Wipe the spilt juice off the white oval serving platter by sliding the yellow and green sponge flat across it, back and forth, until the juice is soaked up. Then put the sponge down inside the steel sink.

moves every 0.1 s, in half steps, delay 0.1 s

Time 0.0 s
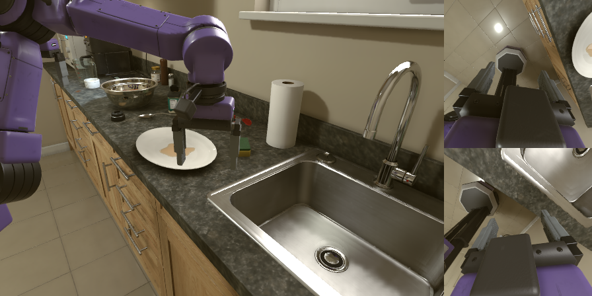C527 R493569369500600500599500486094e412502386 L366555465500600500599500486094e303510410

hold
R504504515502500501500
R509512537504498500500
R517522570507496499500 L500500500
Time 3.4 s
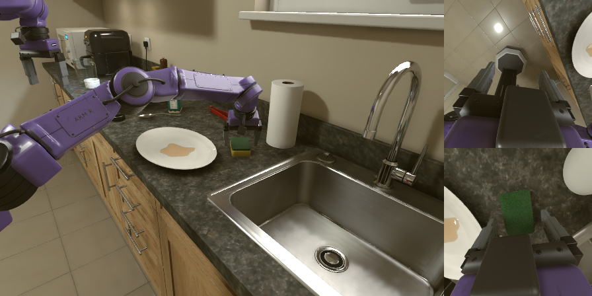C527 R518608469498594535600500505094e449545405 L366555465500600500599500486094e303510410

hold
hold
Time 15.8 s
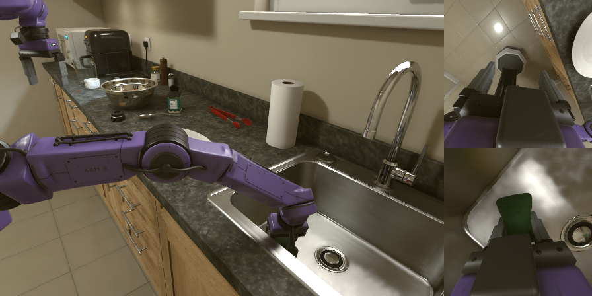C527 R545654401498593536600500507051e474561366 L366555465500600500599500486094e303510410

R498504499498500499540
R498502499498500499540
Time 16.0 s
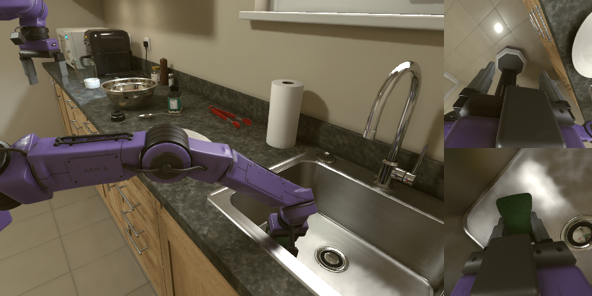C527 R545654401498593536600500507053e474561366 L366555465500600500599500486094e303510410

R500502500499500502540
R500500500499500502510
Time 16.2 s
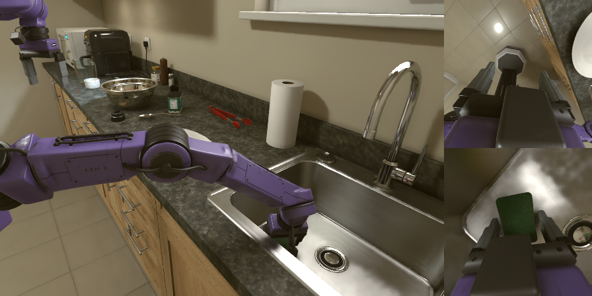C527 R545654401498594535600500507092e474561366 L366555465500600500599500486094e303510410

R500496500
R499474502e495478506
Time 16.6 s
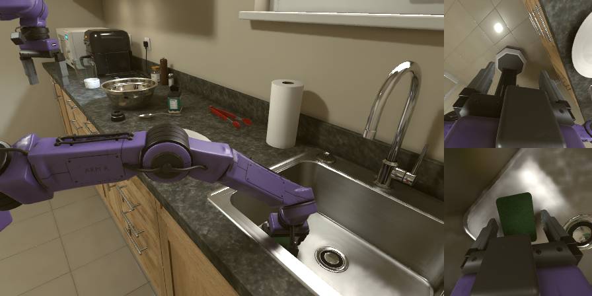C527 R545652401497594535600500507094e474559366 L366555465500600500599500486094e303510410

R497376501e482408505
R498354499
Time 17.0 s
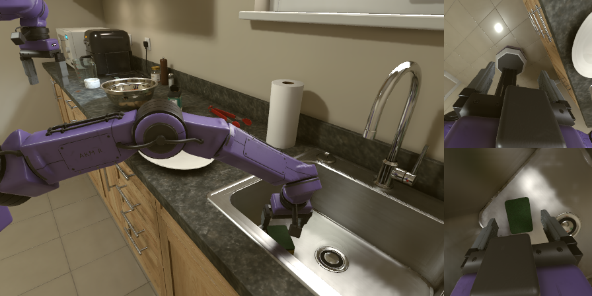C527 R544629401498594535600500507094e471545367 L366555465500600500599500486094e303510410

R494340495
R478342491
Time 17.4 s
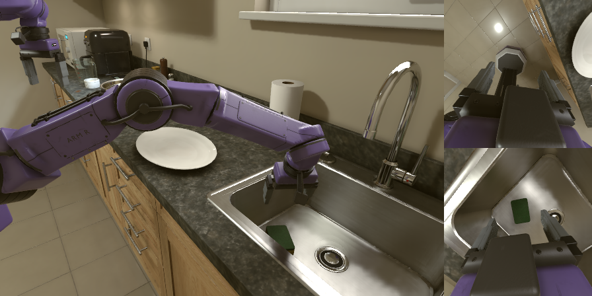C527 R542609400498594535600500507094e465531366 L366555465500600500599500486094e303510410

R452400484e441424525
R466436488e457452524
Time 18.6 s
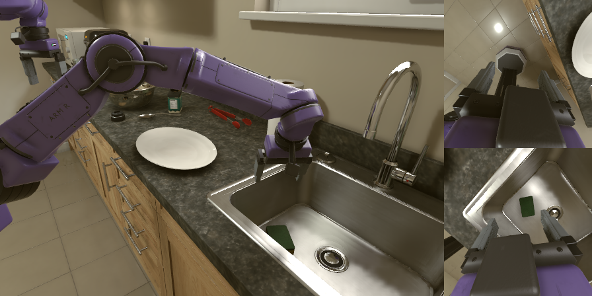C527 R536595398497594535600500507094e457521369 L366555465500600500599500486094e303510410

hold
hold
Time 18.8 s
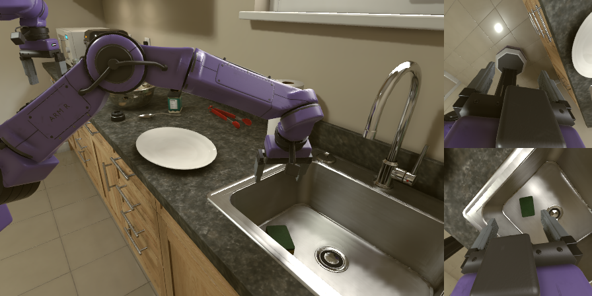C527 R536595398497594535600500507094e457521369 L366555465500600500599500486094e303510410

hold
hold
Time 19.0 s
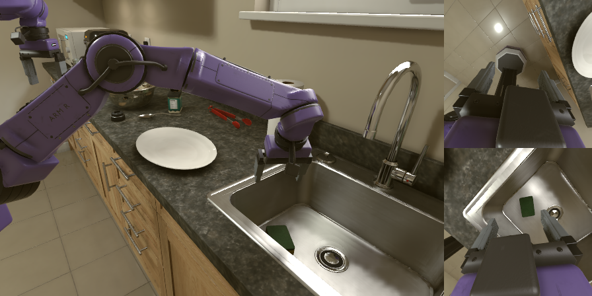C527 R536595398497594535600500507094e457521369 L366555465500600500599500486094e303510410

hold
hold
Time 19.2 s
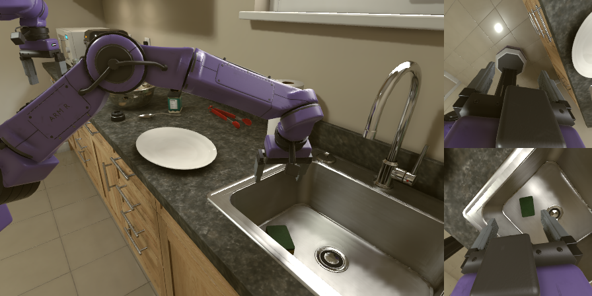C527 R536595398497594535600500507094e457521369 L366555465500600500599500486094e303510410

hold
hold
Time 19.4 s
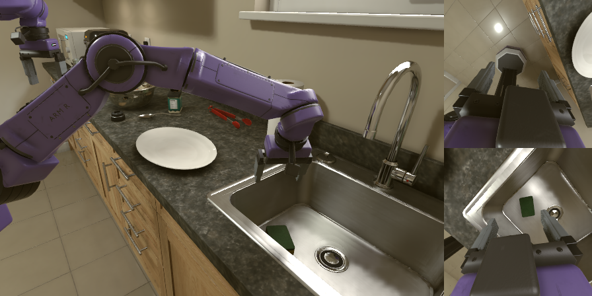C527 R536595398497594535600500507094e457521369 L366555465500600500599500486094e303510410

hold
hold
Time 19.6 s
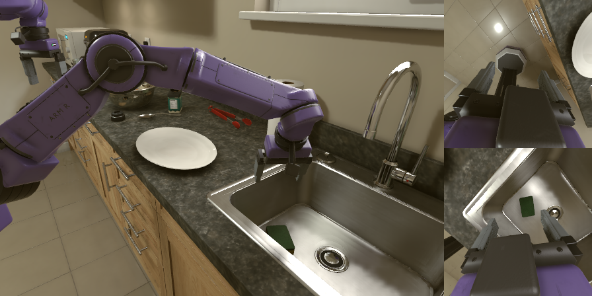C527 R536595398497594535600500507094e457521369 L366555465500600500599500486094e303510410

done
